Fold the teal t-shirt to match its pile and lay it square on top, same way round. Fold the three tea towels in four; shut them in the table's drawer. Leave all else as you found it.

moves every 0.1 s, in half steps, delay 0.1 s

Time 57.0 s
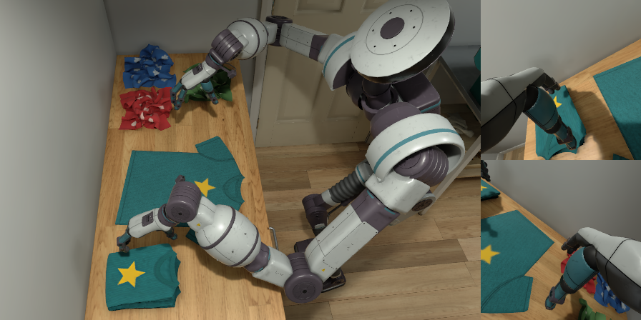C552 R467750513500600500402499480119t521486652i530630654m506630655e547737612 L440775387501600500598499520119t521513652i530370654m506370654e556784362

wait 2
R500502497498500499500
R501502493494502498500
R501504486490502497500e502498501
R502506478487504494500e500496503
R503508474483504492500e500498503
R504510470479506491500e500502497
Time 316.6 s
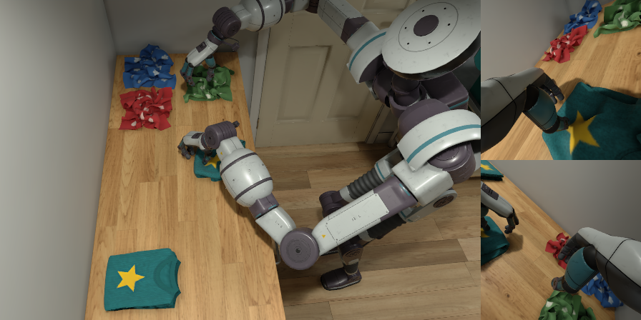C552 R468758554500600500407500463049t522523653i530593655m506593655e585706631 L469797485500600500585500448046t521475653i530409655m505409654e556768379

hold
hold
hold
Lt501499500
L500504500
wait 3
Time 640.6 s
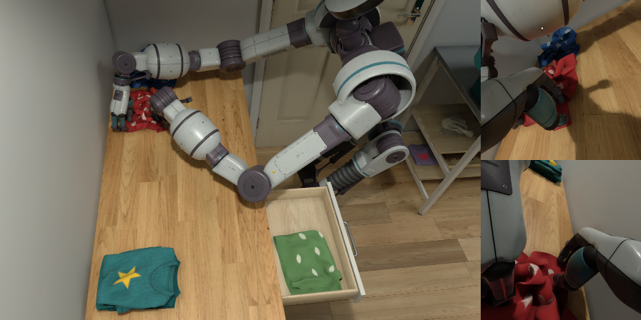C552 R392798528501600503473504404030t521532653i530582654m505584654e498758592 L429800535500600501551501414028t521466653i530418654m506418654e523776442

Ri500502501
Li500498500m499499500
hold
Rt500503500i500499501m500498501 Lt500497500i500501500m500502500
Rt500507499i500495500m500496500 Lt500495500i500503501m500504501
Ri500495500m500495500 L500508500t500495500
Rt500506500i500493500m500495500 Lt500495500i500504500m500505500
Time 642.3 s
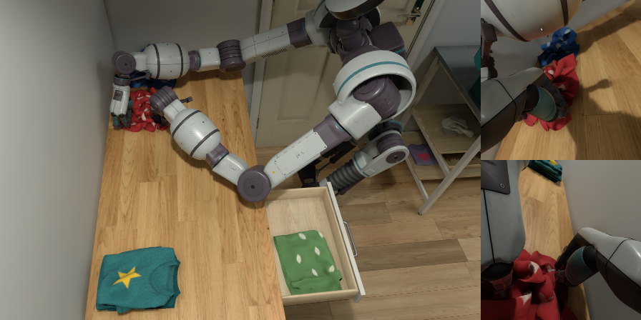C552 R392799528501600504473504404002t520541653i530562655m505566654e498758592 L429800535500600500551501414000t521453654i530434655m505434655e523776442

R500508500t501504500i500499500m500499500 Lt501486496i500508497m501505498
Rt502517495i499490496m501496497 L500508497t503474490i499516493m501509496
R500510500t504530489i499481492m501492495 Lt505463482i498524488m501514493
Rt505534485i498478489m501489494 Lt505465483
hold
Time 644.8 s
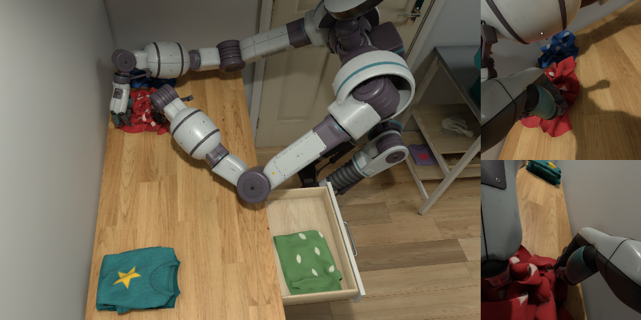C552 R393794527501600503473503404000t521548652i531558654m507562654e498758593 L431795534500600500549500413000t520445652i531437655m505439653e523774440

R508454491 L516454493500506500500
R506456492497500500500t505531486 L515456491500506500500
R506458492497500500500 L516458493500506500500t502503501i499499500m501496502
R504472495 L511472496
hold
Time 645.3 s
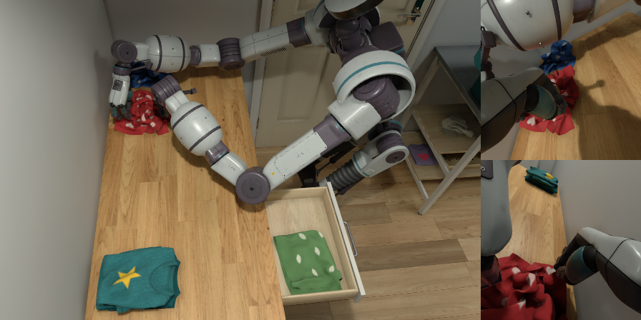C552 R395783525500600501472501404000t520549652i531559654m504561653e497756594 L435783532500600500544500410000t520446653i531436655m505439653e521771437

Lt501496498i499504498m500500499
Lt501494498
Li500504498m500502499
Lt502496498
Lt501499499i500501499m500501500
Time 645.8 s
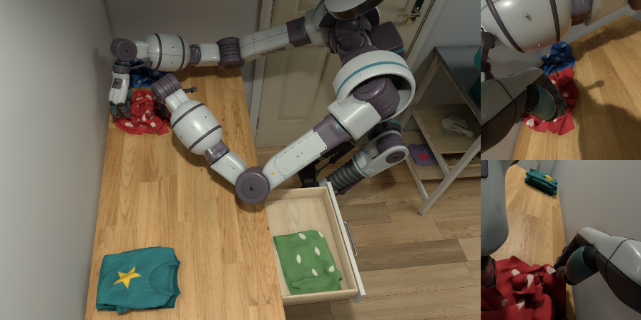C552 R395781525500600500472500404000t520549652i531559654m504561653e497756594 L436782532500600500544500410000t520447653i530435655m506436654e521770437

Li500501500
hold
Li500502500
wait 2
L496502499506498502500t501499499i500500499m500499500
L490506497511496506500t501509501i500491501m500490501
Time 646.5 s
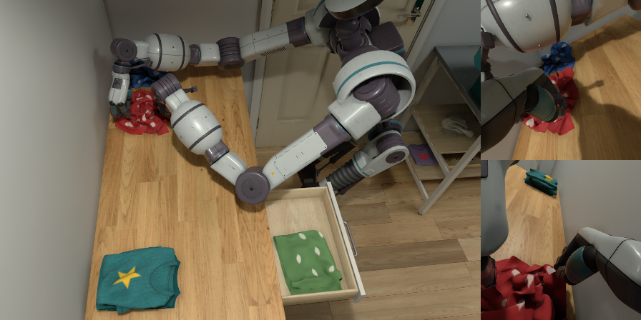C552 R395781525500600500472500404000t520549652i531559654m504561653e497756593 L436782532500600500544500410000t520449653i531435655m506437654e521770437

L485508496513494506500t501521501i500482502m500483501
L485508496515494507500t501526500i500476500m500480500
L487506497514494508500t500519500i499482499m500484500
L487508497514494508500m500488500
L487506497514494508500t500503500
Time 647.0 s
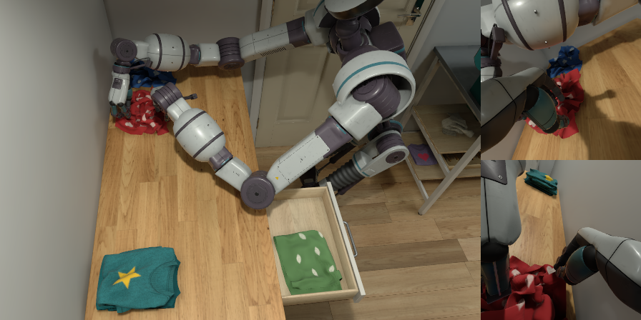C552 R395781525500600500472500404000t520549652i531559654m504561653e497756593 L432784532493599512548513413041t521474653i530411655m506414654e526775435

L487508497514494508500t501500500
L487508497514494508500
L487510497512494507500
L493518499507496503500
L497522500
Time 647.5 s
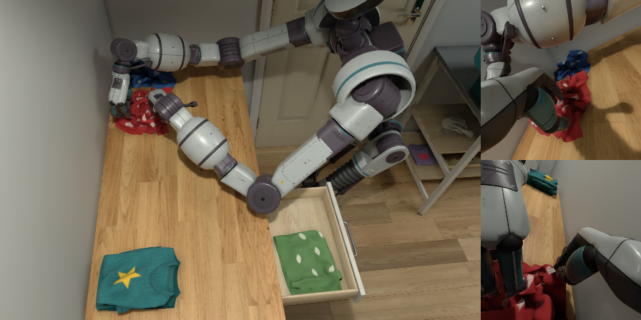C552 R395781525500600500472500404000t520549652i531559654m504561653e497756593 L429786532486597522551526418045t521475653i530409655m506409655e531780435

L500528500
L500530500
L500528500
L500526500502500501500
L500528500
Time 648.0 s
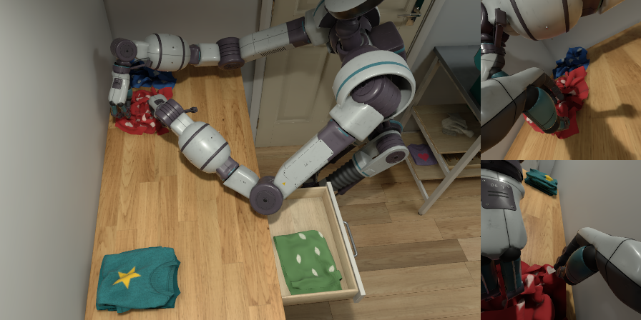C552 R395781525500600500472500404000t520549652i531559654m504561653e497756593 L428792532486596523551527418045t521475653i530409655m506409655e534783435

L500528500
L500518500
hold
hold
hold
hold
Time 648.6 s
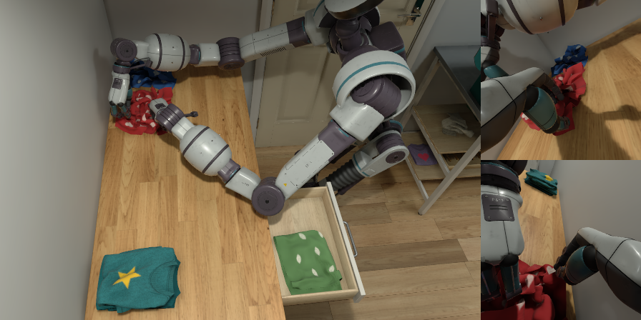C552 R395781525500600500472500404000t520549652i531559654m504561653e497756593 L428797532486596523551527418045t521475653i530409655m506409655e536785435

hold
L500502500
hold
L500504500
hold
L500504500
L500504500
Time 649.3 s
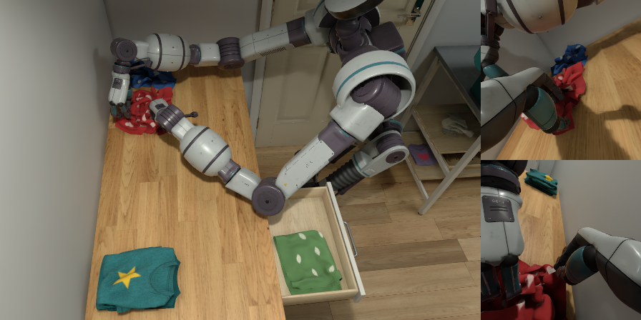C552 R395781525500600500472500404000t520549652i531559654m504561653e497756593 L428798532486596523551527418045t521475653i530409655m506409655e536785435

L500504500
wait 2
L503502497
L508504493
L514504488
L516504487
